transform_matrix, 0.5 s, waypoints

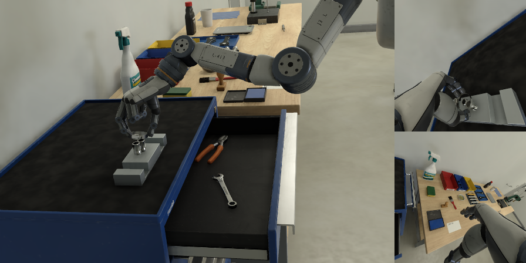R 483 32 434, 0 0 -100, 100 0 0, 96, tips 15 -12 123, 21 106 124, 4 106 125, -13 107 122, -28 104 102. L 348 618 189, -6 23 -97, -36 -91 -20, 35, tips 15 -18 125, 24 -68 126, 6 -68 125, -10 -42 58, -22 -41 53. Camera -626 1042 625, 79 -47 -40, -55 -83 -10
right matrix: 0.002 1.000 0.000 0.483 1.000 -0.002 0.001 0.032 0.001 0.000 -1.000 0.434; gripper: 0.096; thumb: 0.015 -0.012 0.123; index: 0.021 0.106 0.124; middle: 0.004 0.106 0.125; ring: -0.013 0.107 0.122; little: -0.028 0.104 0.102
left matrix: 0.932 -0.356 -0.064 0.348 -0.333 -0.914 0.234 0.618 -0.142 -0.197 -0.970 0.189; gripper: 0.035; thumb: 0.015 -0.018 0.125; index: 0.024 -0.068 0.126; middle: 0.006 -0.068 0.125; ring: -0.010 -0.042 0.058; little: -0.022 -0.041 0.053

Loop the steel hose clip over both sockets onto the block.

left matrix: 0.928 -0.361 -0.087 0.346 -0.334 -0.914 0.229 0.619 -0.162 -0.183 -0.970 0.175; gripper: 0.020; thumb: 0.015 -0.024 0.124; index: 0.023 -0.065 0.125; middle: 0.006 -0.065 0.124
